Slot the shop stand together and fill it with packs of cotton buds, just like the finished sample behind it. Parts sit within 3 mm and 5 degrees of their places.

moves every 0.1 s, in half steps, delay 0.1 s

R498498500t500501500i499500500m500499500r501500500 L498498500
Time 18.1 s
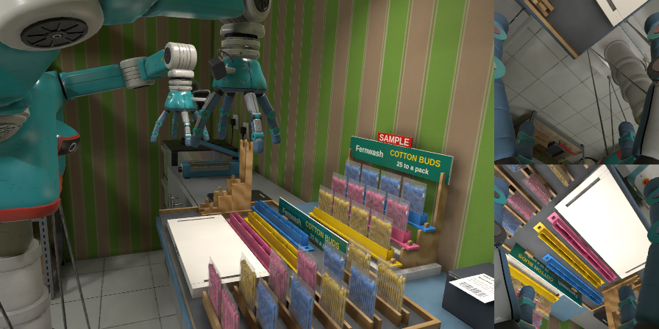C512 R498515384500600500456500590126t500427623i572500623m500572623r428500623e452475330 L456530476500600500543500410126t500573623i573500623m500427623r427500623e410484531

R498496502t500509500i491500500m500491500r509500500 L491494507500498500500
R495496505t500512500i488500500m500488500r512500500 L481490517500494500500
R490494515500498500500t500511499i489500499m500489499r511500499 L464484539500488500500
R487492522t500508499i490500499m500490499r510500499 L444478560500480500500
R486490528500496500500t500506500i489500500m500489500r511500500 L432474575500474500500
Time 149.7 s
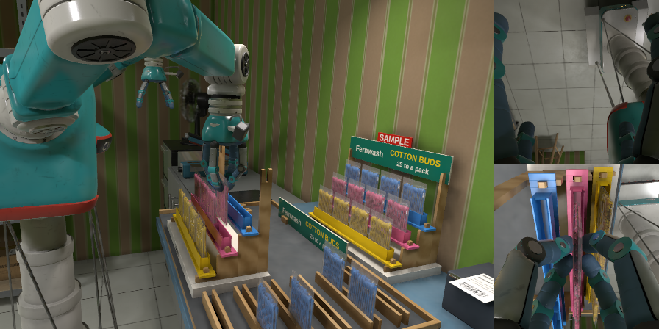C512 R492538399501600499409501541010t500489624i512500624m500513623r488500623e464478332 L421511542500600500590500456126t500573623i573500623m500427623r427500623e366476586

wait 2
Rm501493497
R498498498m501493497
Ri491500495m501493497
Rm501493497
Rm501493497
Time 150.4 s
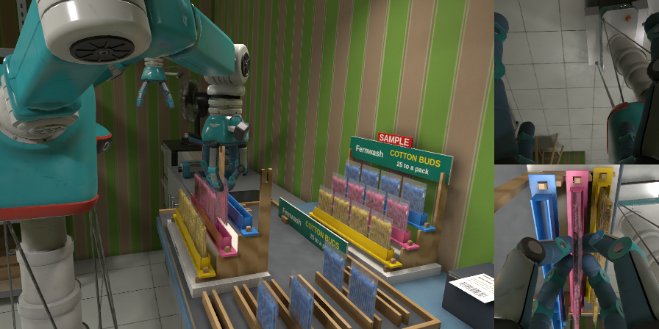C512 R492538398501600500409501541010t500489624i512500624m500513623r488500623e464478332 L421511542500600500590500456126t500573623i573500623m500427623r427500623e366476586

Rm501493497
R498504500500500498500i491500496m501493497
R496516499498500498500m501493497
R496524499m501493497
R498522500498500498500m502493497
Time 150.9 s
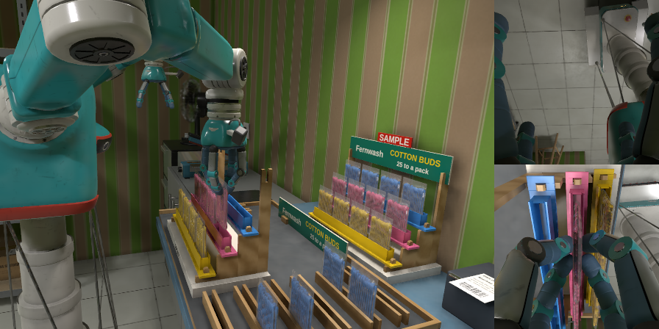C512 R492541398502600499409502541010t500489624i512500624m500513623r488500623e464478332 L421511542500600500590500456126t500573623i573500623m500427623r427500623e366476586

R498520500m502493497
R498518500500500500500m502493497
R498518500m502493497
R500518500m502493497
R500512500m502493497
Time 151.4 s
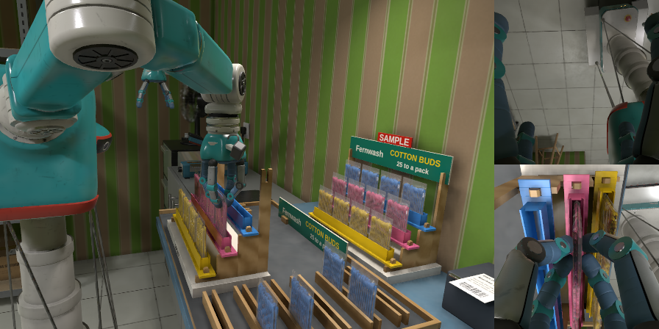C512 R492547398502600498409503541010t500489624i512500624m500513623r488500623e465479333 L421511542500600500590500456126t500573623i573500623m500427623r427500623e366476586

R498504500m502493497
Rm502493497
Rm502493497
Rm502493497
R500500498t500503499i495500498m501496499r503500499
R500502498t500501500i499500500m500499500r501500500
R500502498t500498500i501500500m500501500r499500500
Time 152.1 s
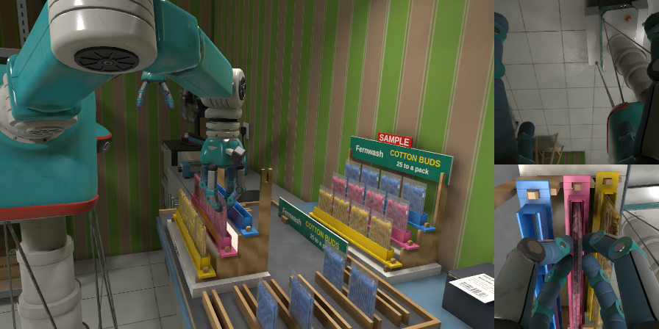C512 R492548398502600498409503541010t500489624i513500624m500513624r488500623e466480333 L421511542500600500590500456126t500573623i573500623m500427623r427500623e366476586

Rt500497499i503500499m500503499r497500499
Rt500496499i504500499m500504499r496500499
R498498500t500491500i508500500m500508500r491500500
R498486500t500488500i511500500m500511500r488500500
R500466500t500492500i507500500m500507500r492500501
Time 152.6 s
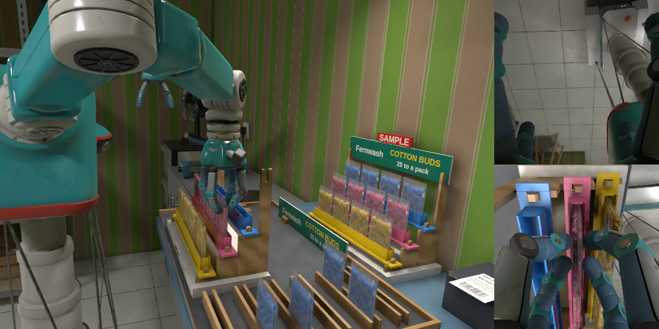C512 R492549398502600498409503541024t500481624i519500624m500519623r482500623e465480333 L421511542500600500590500456126t500573623i573500623m500427623r427500623e366476586

R501444496m500503500
R503426490r499500500
R511426469t500501500
R521440442
R534466422
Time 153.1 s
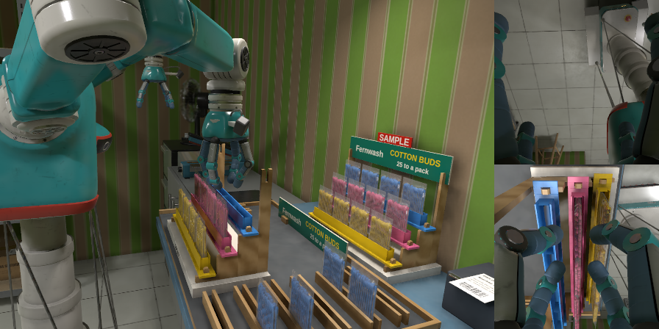C512 R493534395502600498409503541035t500476623i524500623m500524623r476500623e461478330 L421511542500600500590500456126t500573623i573500623m500427623r427500623e366476586

R549492416
R563518433500500500500
R578538465
R586550495500500500500
R588556509e560506543
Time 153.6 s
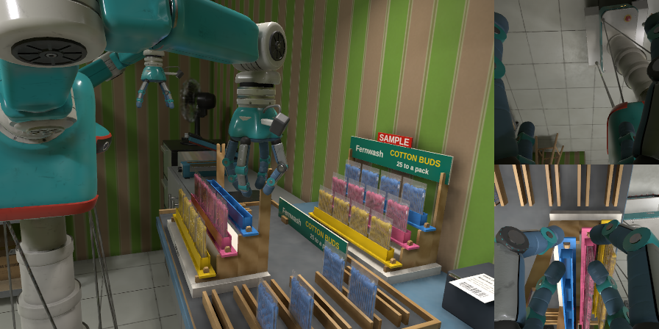C512 R510536378502600499409502541034t500477623i524500623m500524623r476500623e460480328 L421511542500600500590500456126t500573623i573500623m500427623r427500623e366476586

R587556515502500500500
R586552519
R584556519
R584554517
R575546515
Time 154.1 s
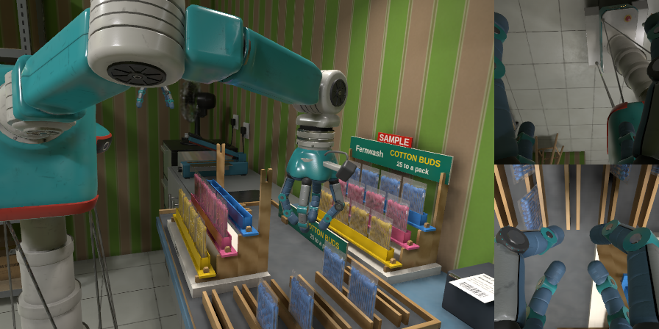C512 R534552382500600500409500541034t500477623i524500623m500524623r476500623e477486343 L421511542500600500590500456126t500573623i573500623m500427623r427500623e366476586

R553532512
R531518507
hold
hold
hold
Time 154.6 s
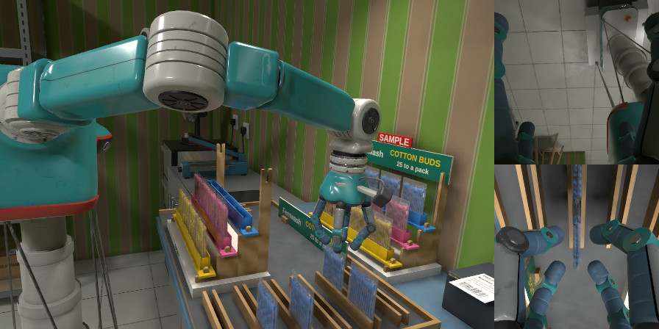C512 R545559385501600500409501541034t500477623i524500623m500524623r476500623e482490350 L421511542500600500590500456126t500573623i573500623m500427623r427500623e366476586

hold
R497506506t500505500i495500500m500496500r504500500
R497516510500502502500t500506500i494500500m500495500
R495524507t500506500i494500500m500495500r505500500
R497526504t500506500i494500500m500495500r505500500
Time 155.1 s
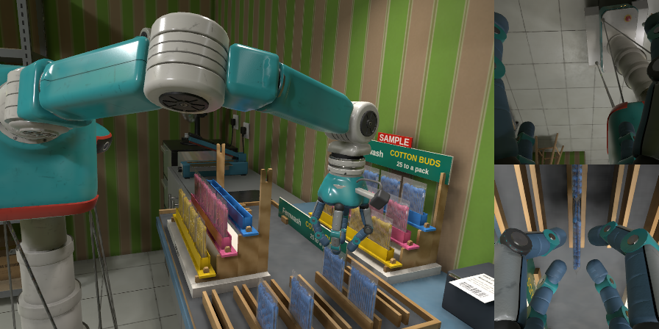C512 R544561386500600500409500542026t500481624i520500624m500521623r479500623e483491351 L421511542500600500590500456126t500573623i573500623m500427623r427500623e366476586

R498524502t500506500i494500500m500495500r505500500
R498520500t500506500i494500500m500495500r505500500
R498510500t500506500i494500500m500494500r505500500
R498502500t500501499i499500499m500494500r505500500
Rm500500499r505500500
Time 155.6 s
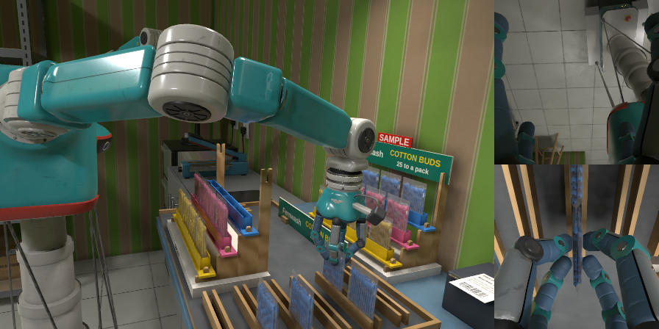C512 R544567386500600500409500542013t500488624i514500624m500515624r485500623e484493351 L421511542500600500590500456126t500573623i573500623m500427623r427500623e366476586

Rr505500500
Rt500506498i493500497m500494497r504500498
Rt500507497i490500496m500490496r506500496
R498494500
R498488500t500506498
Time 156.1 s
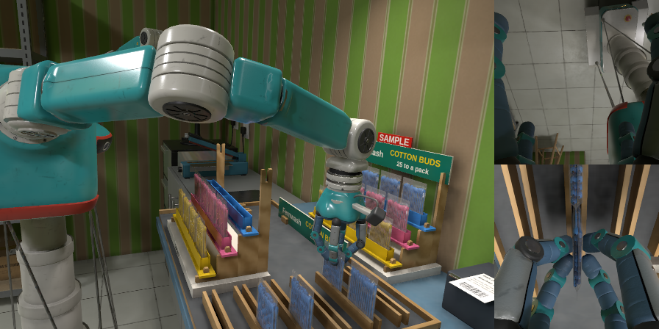C512 R544567386500600500409500542010t500489623i513500623m500513623r488500623e484493351 L421511542500600500590500456126t500573623i573500623m500427623r427500623e366476586

R500472500i492500497m500492497
R500454500
R498434502r506500497e490468497
R493418507
R477416521
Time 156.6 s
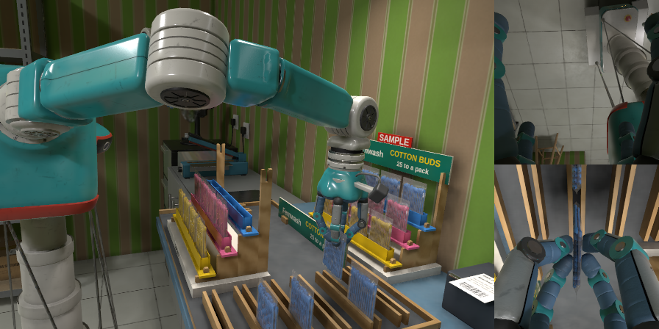C512 R544555387500600500409500542010t500489624i513500624m500512623r488500623e483489351 L421511542500600500590500456126t500573623i573500623m500427623r427500623e366476586

R462424537
R445444554
R433462567
R428472574
R428476574
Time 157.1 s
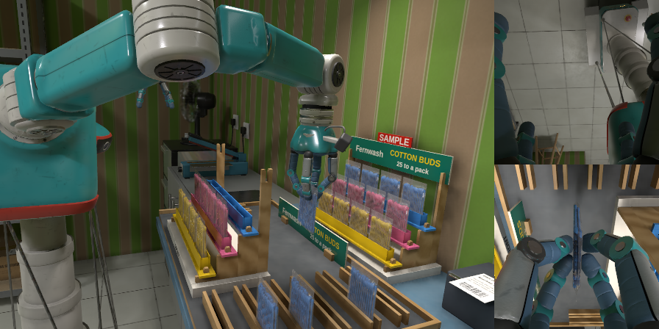C512 R529539402500600500409500542010t500489624i513500624m500512623r488500623e479480350 L421511542500600500590500456126t500573623i573500623m500427623r427500623e366476586

R426476574
R426476576e505478523
R428476574e506474529
R428476574
R428476574500500500500m501493497
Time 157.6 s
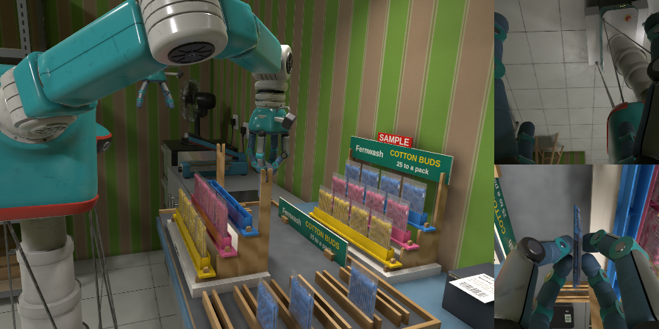C512 R509534423501600500409501542010t500489624i513500624m500512623r488500623e481474357 L421511542500600500590500456126t500573623i573500623m500427623r427500623e366476586

R426476574
R428476574
R428476574
R428476574
R433480567
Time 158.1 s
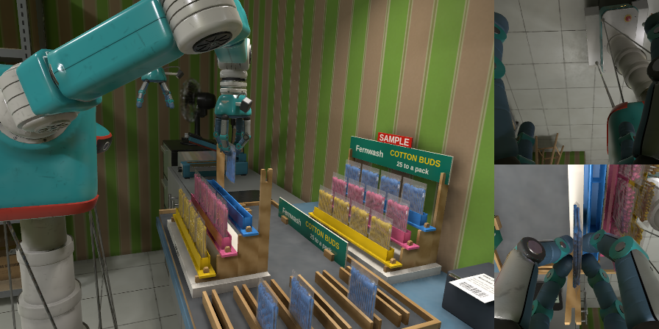C512 R492528442501600500409501542010t500489624i513500624m500512623r488500623e484470368 L421511542500600500590500456126t500573623i573500623m500427623r427500623e366476586

R450496549e501482549
R474512526e502494529
R489512508
hold
hold
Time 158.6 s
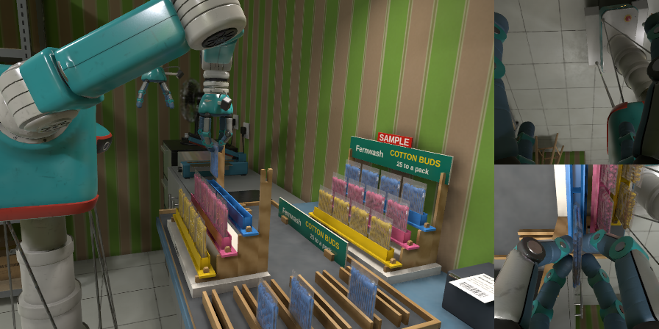C512 R483529451500600500409500542010t500489624i513500624m500512623r488500623e485467379 L421511542500600500590500456126t500573623i573500623m500427623r427500623e366476586

R500496500500498498500
hold
Rt500506497m501494498
R498498498m501494498
R498504500498500500500m501493497
R498512500496500499500
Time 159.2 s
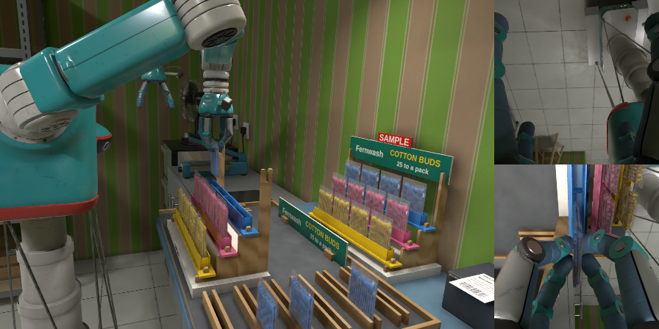C512 R483529451501600500409501541010t500489624i513500624m500513624r488500623e485467379 L421511542500600500590500456126t500573623i573500623m500427623r427500623e366476586

R498514500496500499500
R496514499496500499500
R496514499
R498516500
R498518500
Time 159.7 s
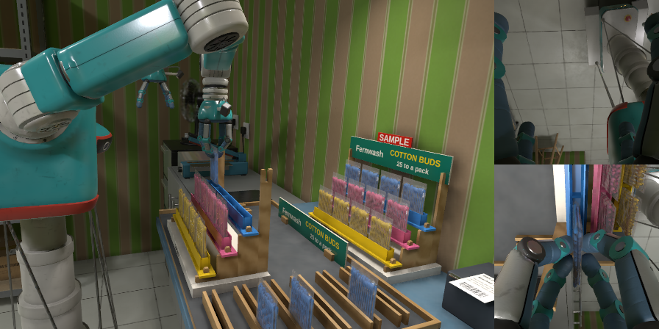C512 R483534451502600497409503541010t500489624i513500624m500513624r488500623e486469382 L421511542500600500590500456126t500573623i573500623m500427623r427500623e366476586

R498520498
R498518498m501493497
R498514500m501493497
R498508500m501493497
Rm501493497
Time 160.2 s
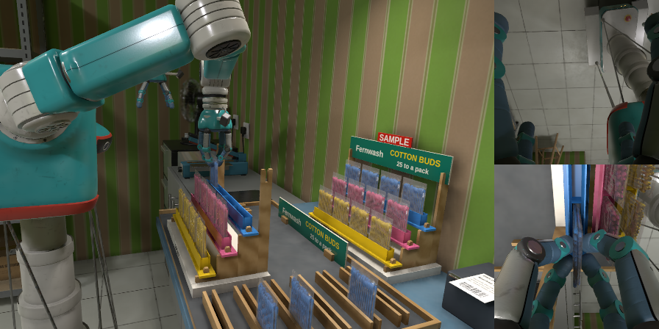C512 R483539451502600497409503541010t500489624i513500624m500513624r488500623e487471382 L421511542500600500590500456126t500573623i573500623m500427623r427500623e366476586

Rm501493497
Rm501493497
R498498500t500504498i494500498m501495498r504500498
R498500500t500501499i498500499m500498499r502500499
R498502500t500499500i501500500m500501500r499500500
R500502500t500498500i502500500m500502500r498500500
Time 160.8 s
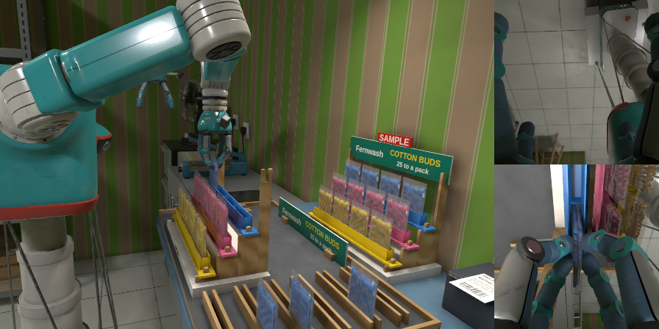C512 R483540451502600497409503541011t500488624i514500624m500513624r488500623e487472382 L421511542500600500590500456126t500573623i573500623m500427623r427500623e366476586

Rt500497500i503500500m500503500r497500500
R498498500t500496500i504500500m500504500r495500500
R498492500t500488499i512500499m500512499r487500500
R498476500t500490499i509500499m500509499r490500500
R498454498i505500499r494500500
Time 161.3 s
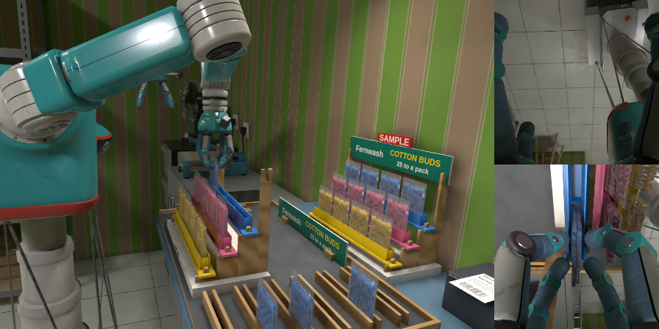C512 R483539451502600497409503541027t500480623i521500623m500520623r479500623e487472382 L421511542500600500590500456126t500573623i573500623m500427623r427500623e366476586

R500432488t500498500i501500500m500502500
R502424474
R504444444
R507472414
R509498398
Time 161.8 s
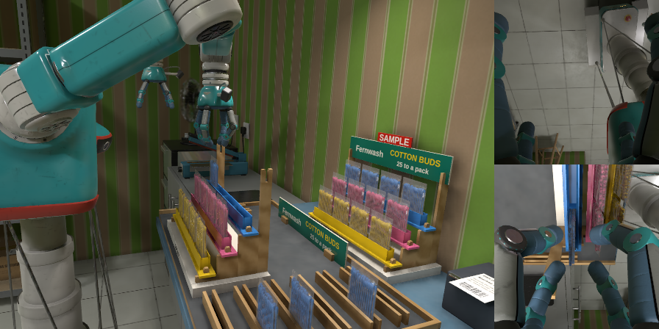C512 R484524440502600497409503541035t500476623i524500623m500524623r476500623e482466369 L421511542500600500590500456126t500573623i573500623m500427623r427500623e366476586

R510514396
R510520396500500500500e461520399
R510520394e450520401
R510522394502500500500e443524407
R513524397
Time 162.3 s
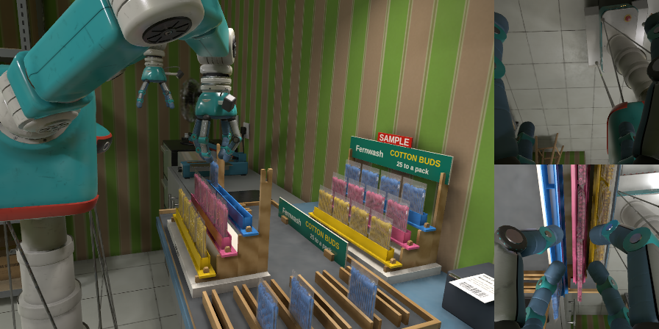C512 R487529414502600498409503541035t500476623i524500623m500524623r476500623e473471347 L421511542500600500590500456126t500573623i573500623m500427623r427500623e366476586

R521528402
R527534403
R534538406500500502500
R538540411
R541544413500500500500
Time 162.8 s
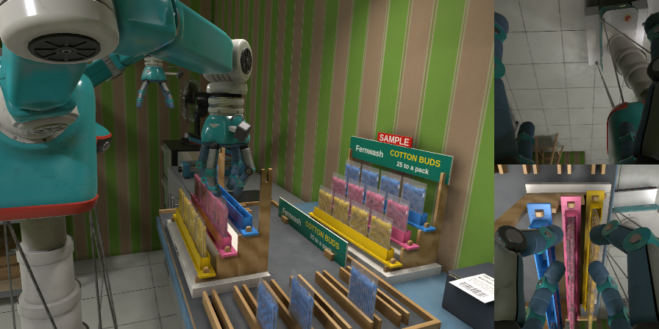C512 R495540385500600498409501541035t500476623i524500623m500524623r476500623e455479325 L421511542500600500590500456126t500573623i573500623m500427623r427500623e366476586

R543544415502500498500
R543546413
R546546412
R543544415
R542542419500500500500
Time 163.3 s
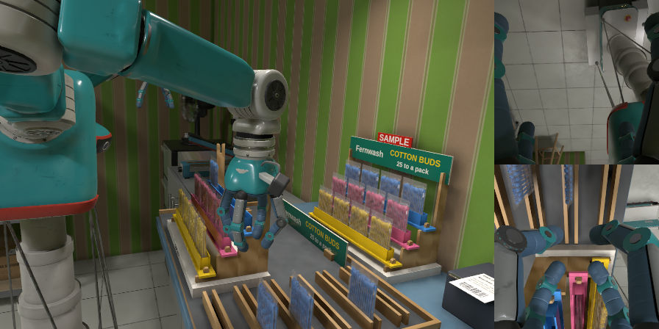C512 R506552363501600499409501541035t500476623i524500623m500524623r476500623e450481321 L421511542500600500590500456126t500573623i573500623m500427623r427500623e366476586

R532534436
R523522455
R509510477
hold
hold
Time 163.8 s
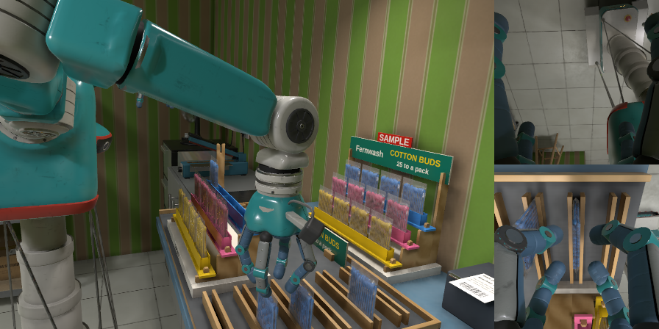C512 R513559351500600500409501541035t500476623i524500623m500524623r476500623e450482321 L421511542500600500590500456126t500573623i573500623m500427623r427500623e366476586

hold
hold
hold
R500498502
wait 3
R497506506502500500500t500505500i495500500m500495500r504500500
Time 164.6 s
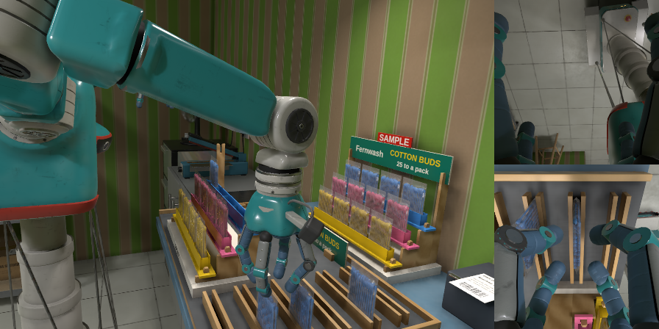C512 R513559351501600499409501541035t500476623i524500623m500524623r476500623e450482321 L421511542500600500590500456126t500573623i573500623m500427623r427500623e366476586

R495516509
R495522509t500505500i495500500m500495500r504500500
R495526505t500505500i495500500m500495500r505500500
R498526502t500505500i495500500m500495500
R498520500t500505500i495500500m500495500r505500500
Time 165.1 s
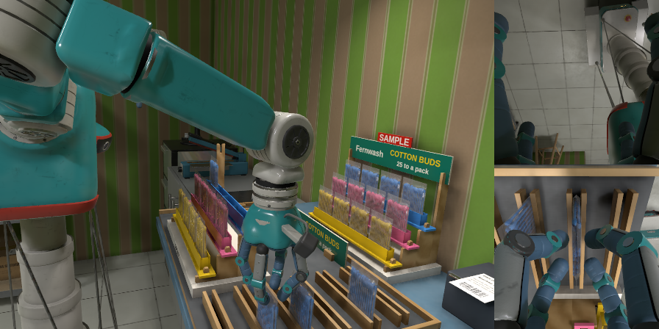C512 R512565353500600500409500541022t500483623i518500623m500518623r481500623e452483322 L421511542500600500590500456126t500573623i573500623m500427623r427500623e366476586

R500510500t500505500i495500500m500495500r505500500
Rt500505500i494500500m500495500r505500500
Rt500500499i499500500m500495500r505500500
R498498498t500502499i497500499m500498499r501500499
Rt500505497i492500496m500494496r506500497
Rt500507497m500493496r506500496
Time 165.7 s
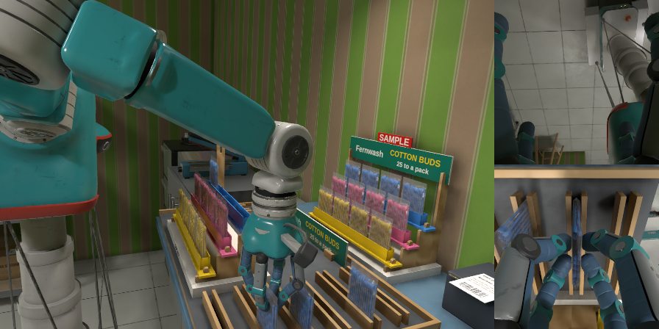C512 R512567353501600500409500541012t500487623i513500624m500513623r486500623e453484322 L421511542500600500590500456126t500573623i573500623m500427623r427500623e366476586

R500494500t500506498i492500496
R500488500t500505498
R500474500r505500498
R498456500
R497434504
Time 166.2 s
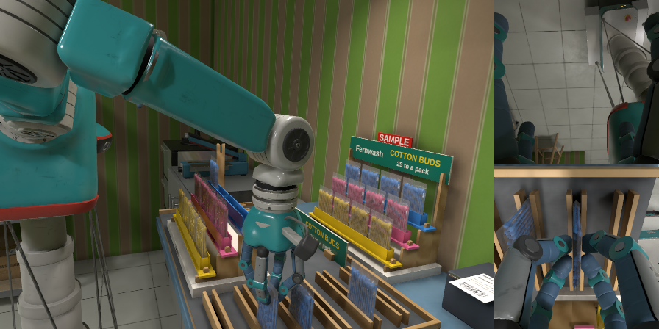C512 R512562353501600500409500541010t500488623i512500623m500512623r487500622e451483322 L421511542500600500590500456126t500573623i573500623m500427623r427500623e366476586

R497416510
R494410525
R488414543
R483420560
R479428572
